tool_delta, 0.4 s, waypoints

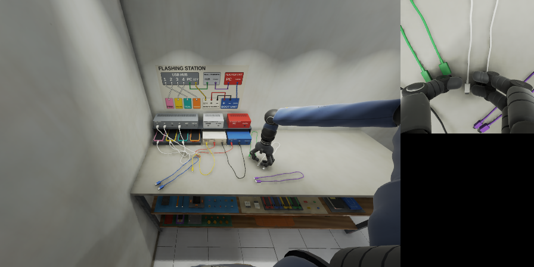R 413 757 583, 6 100 -6, 73 -9 -68, 17, tips 0 -21 158, 15 19 160, -15 19 160. Base. Camera 764, 0 65 76, 100 0 0

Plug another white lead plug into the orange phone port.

R500499502500500500499t500500500i500500500m500500500 B500500500
